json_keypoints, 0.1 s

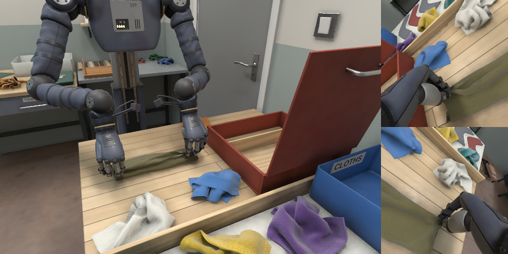R 537 -156 840, -17 0 -99, 99 2 -17, 0, tips 17 40 125, 21 52 126, 8 50 126, -13 47 122, -28 49 109. L 529 90 843, -17 0 -99, -99 -1 17, 0, tips 16 -40 125, 22 -53 126, 3 -49 125, -13 -47 122, -28 -49 109. Base. Camera 1165 -195 1304, -81 37 -46, 41 91 1
{"right": {"points": [557.7, -155.5, 958.7, 527.5, -156.0, 842.1, 547.2, -155.5, 838.7], "thumb": [16.6, 40.4, 125.0], "index": [20.8, 52.4, 126.2], "middle": [7.7, 49.8, 126.1], "ring": [-12.6, 47.3, 121.9], "little": [-28.0, 49.4, 109.4]}, "left": {"points": [549.1, 90.1, 960.8, 518.7, 89.9, 844.3, 538.4, 90.1, 840.9], "thumb": [15.8, -40.2, 125.2], "index": [21.7, -52.9, 126.4], "middle": [3.2, -49.4, 125.0], "ring": [-12.9, -47.3, 121.7], "little": [-27.6, -48.9, 109.4]}, "base": [0.0, 0.0, 0.000]}

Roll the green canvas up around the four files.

{"right": {"points": [557.4, -155.6, 958.7, 527.4, -156.1, 842.1, 547.1, -155.6, 838.7], "thumb": [17.6, 59.4, 116.0], "index": [20.8, 46.4, 123.2], "middle": [4.7, 46.8, 123.1], "ring": [-12.6, 53.3, 121.9], "little": [-28.0, 54.4, 109.4]}, "left": {"points": [548.8, 90.2, 960.9, 518.7, 90.0, 844.3, 538.4, 90.2, 840.9], "thumb": [17.8, -60.2, 116.2], "index": [19.7, -42.9, 121.4], "middle": [4.2, -49.4, 123.0], "ring": [-12.9, -53.2, 121.7], "little": [-27.6, -53.9, 109.4]}, "base": [0.1, 0.0, 0.000]}
